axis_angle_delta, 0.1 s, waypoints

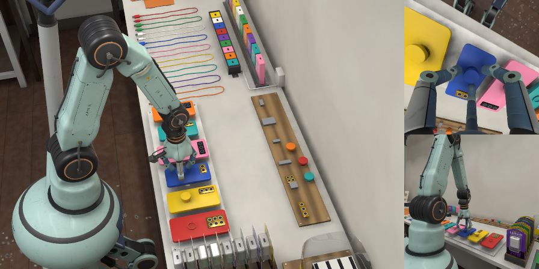R 262 64 71, 0 0 -100, 6 100 0, 42, tips 0 -29 147, 25 15 147, -25 15 147. Base. Camera 205 -1138 1458, 8 69 -72, 98 -17 -6

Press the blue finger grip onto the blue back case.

position: 0.0 0.0 0.8; gripper: 4.2; thumb: 0.0 0.0 0.0; index: 0.1 0.0 0.0; middle: -0.1 0.1 0.0
